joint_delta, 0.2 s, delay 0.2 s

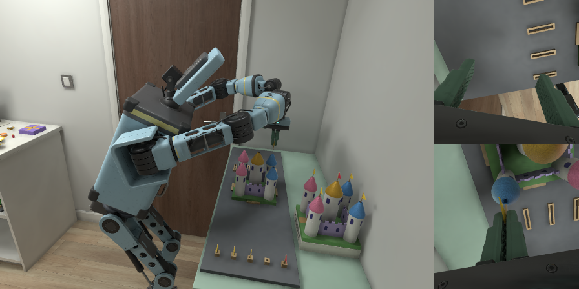R joints 131 -10 -90 44 103 -100 -25, 564 64 1103, 0 0 -100, -98 17 0, 2. L joints 137 39 -99 75 -74 100 1, 577 285 1115, 0 -1 -100, -58 -82 0, 74. Torso joints 426. Base. Camera 258 -1063 1570, 4 92 -40, 100 -2 5

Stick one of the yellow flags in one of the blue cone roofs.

R494499497501495502510498 B500500500
